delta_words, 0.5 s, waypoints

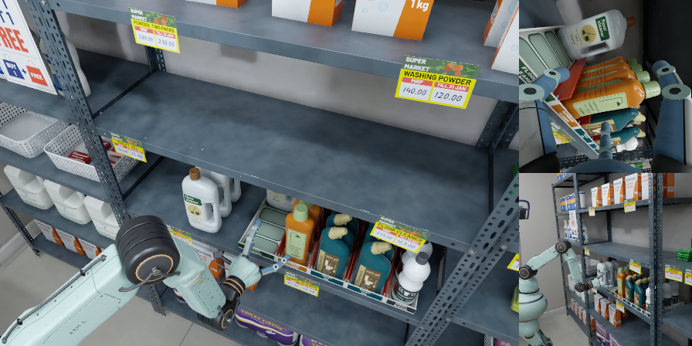R 12 927 669, 50 -1 86, 61 -70 -37, 134, tips 0 -65 146, 70 40 147, -69 40 147. Base. Camera 1071, 0 69 72, 100 0 0

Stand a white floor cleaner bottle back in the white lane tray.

R left 80 down 2 away 26 tipnear 17 tipright 29 open 1t500500500i500500500m500500500 B500500500
